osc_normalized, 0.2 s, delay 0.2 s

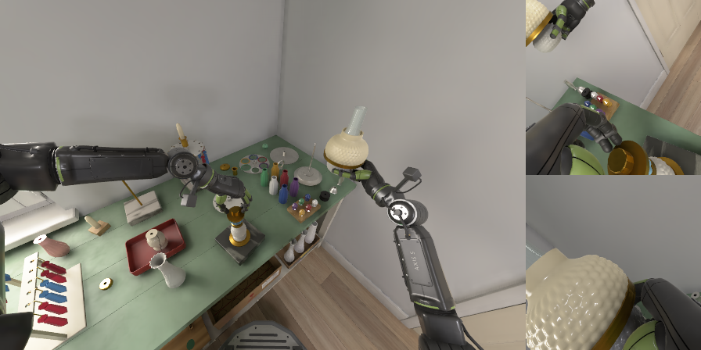R 562 -253 291, 56 82 -11, 83 -56 0, 72, tips 15 5 124, 24 91 126, 6 93 125, -10 43 56, -22 41 51. L 439 93 205, 0 0 -100, -22 98 0, 36, tips 15 -21 124, 23 -73 125, 6 -72 125, -10 -41 65, -22 -39 59. Base. Head 1 43. Camera 107 1 666, 73 1 -68, 1 -100 0

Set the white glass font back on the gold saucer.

[0.001, -0.004, -0.001, 0.000, 0.000, 0.000, -0.18, 0.000, 0.000, 0.000, 0.000, 0.000, 0.000, 0.000, 0.000, 0.000, 0.000, 0.000, 0.000, 0.000, 0.000, 0.000, -0.003, -0.005, -0.002, 0.003, 0.012, 0.283, 0.24, 0.000, 0.000, 0.000, 0.000, 0.000, 0.000, 0.000, 0.000, 0.000, 0.000, 0.000, 0.000, 0.000, 0.000, 0.000, 0.000, 0.000, 0.000, 0.000, 0.000]
